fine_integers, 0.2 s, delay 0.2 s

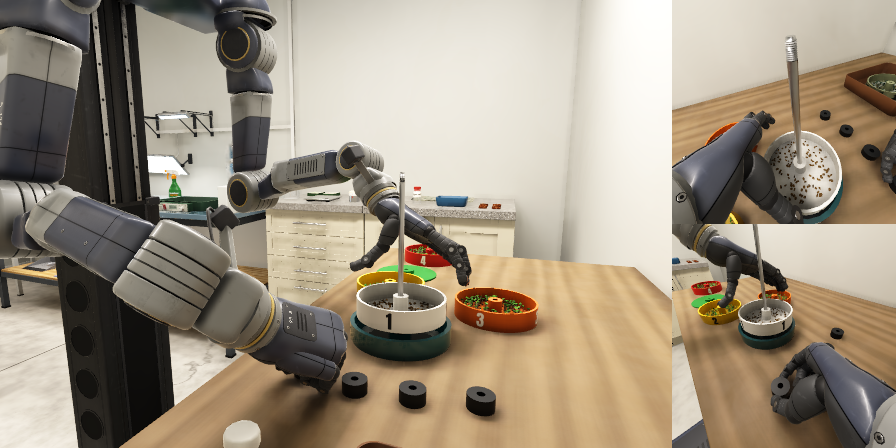R 393 -151 19, -31 50 -81, 85 53 0, 13, tips 15 27 124, 16 66 125, 6 43 72, -10 40 63, -21 39 57. L 472 25 82, -1 -47 -88, -100 2 0, 96, tips 15 36 106, 21 -130 106, 4 -130 108, -13 -130 104, -31 -124 84. Base. Camera 605 -563 268, -38 91 -16, 92 38 -1
39270,-15146,1892,-12443,-22378,-4029,1327,1524,2654,12385,1596,6614,12503,630,4348,7166,-977,4000,6346,-2082,3902,5692,47173,2528,8218,19248,-19677,4796,9600,1494,3607,10587,2072,-12990,10623,392,-13001,10797,-1263,-13027,10418,-3061,-12445,8378,0,0,0

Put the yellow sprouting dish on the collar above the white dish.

39576,-14621,7916,-12862,-22186,-4170,16,1521,3156,12285,1593,6114,12402,635,4356,6656,-974,4005,5936,-2079,3959,5398,46646,10772,9392,16639,-21584,4124,9600,1466,3606,10593,2075,-12986,10730,400,-12973,10867,-1258,-13039,10402,-3014,-12456,8387,-8,14,-2
